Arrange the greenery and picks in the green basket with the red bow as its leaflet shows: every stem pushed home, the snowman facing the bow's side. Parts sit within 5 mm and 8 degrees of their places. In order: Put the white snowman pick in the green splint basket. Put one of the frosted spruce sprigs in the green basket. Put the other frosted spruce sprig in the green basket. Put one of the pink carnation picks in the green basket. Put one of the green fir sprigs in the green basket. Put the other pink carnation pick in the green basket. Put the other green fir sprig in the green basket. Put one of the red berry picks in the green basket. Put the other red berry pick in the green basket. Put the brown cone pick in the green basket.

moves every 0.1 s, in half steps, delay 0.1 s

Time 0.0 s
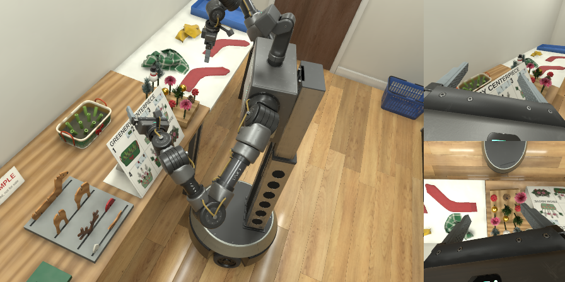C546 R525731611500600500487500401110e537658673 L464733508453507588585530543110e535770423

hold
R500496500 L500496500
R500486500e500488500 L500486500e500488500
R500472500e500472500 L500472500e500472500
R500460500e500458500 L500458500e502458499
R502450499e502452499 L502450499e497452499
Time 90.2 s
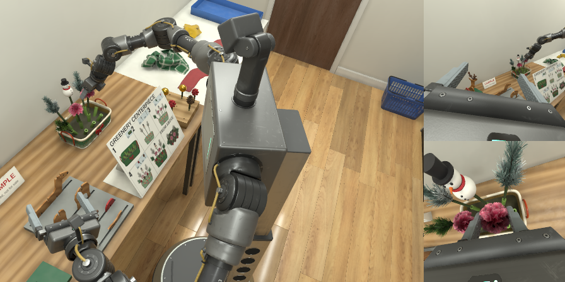C546 R390776566453588508536511593053e477692579 L431694373437507577575530559110e517730303

R501512498
R501512498
R500512497
R498510499
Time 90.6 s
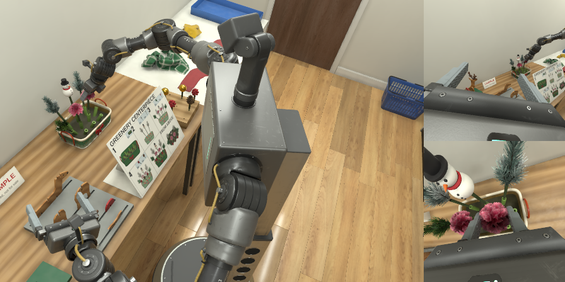C546 R390779566453588508536511593053e477693578 L431694373437507577575530559110e517730303

R498510499
R500512500
R501512498
R501512498
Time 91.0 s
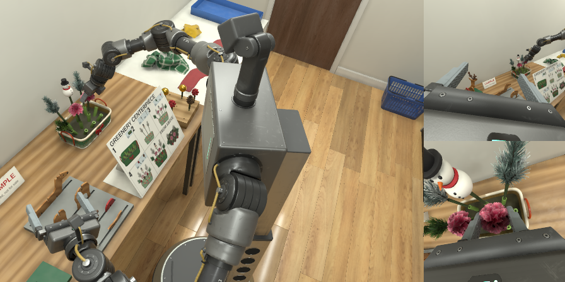C546 R390781566453588509536510593053e477694577 L431694373437507577575530559110e517730303

R501512498
R500510500
R500508500
R500506500
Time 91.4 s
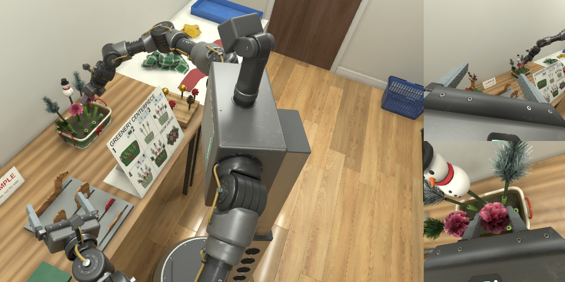C546 R390783565453588508536511593053e476695577 L431694373437507577575530559110e517730303

hold
hold
hold
R500504500501500498514
hold
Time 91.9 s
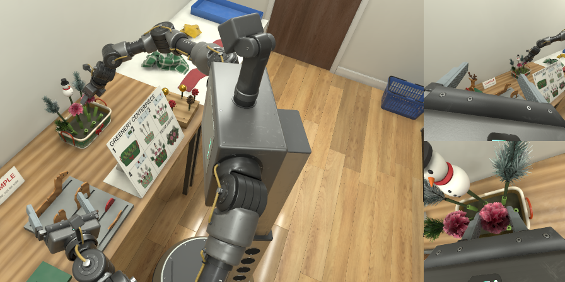C546 R390783565453588509536510593053e476696577 L431694373437507577575530559110e517730303

hold
hold
hold
hold
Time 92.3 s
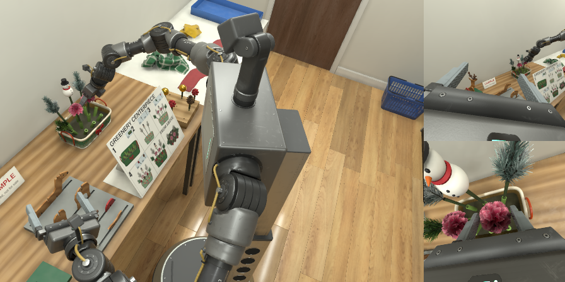C546 R390784565453588509536510593067e476696577 L431694373437507577575530559110e517730303

hold
R506488502
R515474503499498502500
R534458515502492504500
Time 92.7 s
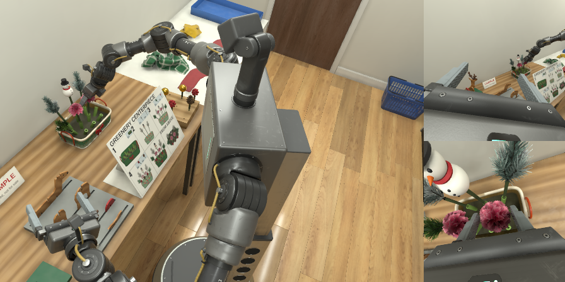C546 R390782566453588509536510593067e476695577 L431694373437507577575530559110e517730303

R552452528504486505500
R571452542505480506500
R583456553504474508500
R591464561504472508500
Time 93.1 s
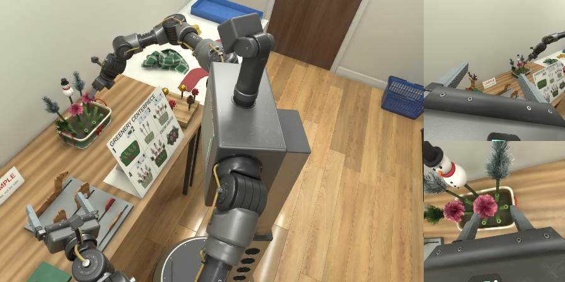C546 R401774571449586507527508596067e487690586 L431694373437507577575530558110e517730303

R593470562504474508503
R595476564504476505500
R596480565502478504504
R598484566502478501500
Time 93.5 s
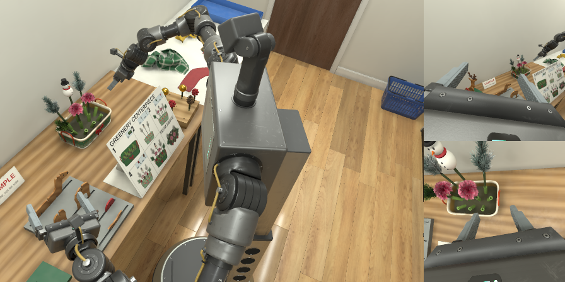C546 R419768583445583500510506599071e509682596 L431694373437507577575530558110e517730303

R601488561503480500500
R603490555504480498500
R608492549502480497500e589462507
R613496535504476495500e588466502
